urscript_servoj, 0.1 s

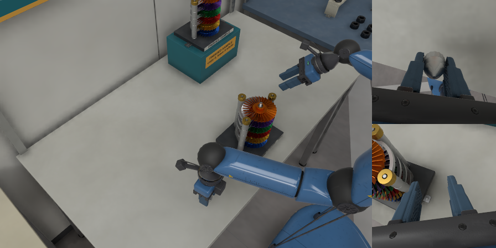R joints -2 -11 108 24 -58 145, 501 -123 187, 60 37 -71, 52 -85 0, 43. L joints 22 5 83 0 -88 168, 440 358 82, 1 0 -100, 17 -99 0, 33. Torso joints 845. Base. Camera 179 725 1004, 43 -45 -78, -73 -68 -1
servoj([-0.0350, -0.1910, 1.8768, 0.4228, -1.0134, 2.5328]) # right
rq_move(139) # right
servoj([0.3761, 0.0892, 1.4548, 0.0009, -1.5365, 2.9371]) # left
rq_move(166) # left
set_torso([0.845])
set_base([0.000, 0.000, 0.0000])

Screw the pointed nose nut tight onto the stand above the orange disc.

servoj([-0.0357, -0.1902, 1.8759, 0.4218, -1.0134, 2.5338]) # right
servoj([0.3763, 0.0935, 1.4551, 0.0010, -1.5470, 2.9363]) # left
rq_move(251) # left
